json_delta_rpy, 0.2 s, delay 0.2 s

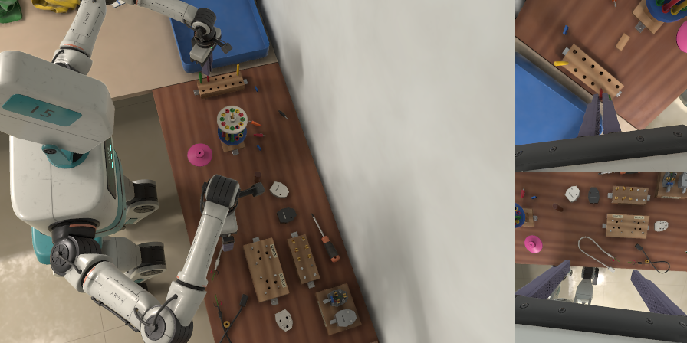R 410 -200 311, 0 0 -100, 0 -100 0, 128. L 452 405 106, 0 0 -100, -60 -80 0, 7. Base. Camera 366 -513 1514, 12 34 -93, 98 -19 6

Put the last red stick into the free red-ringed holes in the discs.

{"left": {"position": {"x": 0.9, "y": -2.7, "z": 42.6}, "grip": 0.00}}
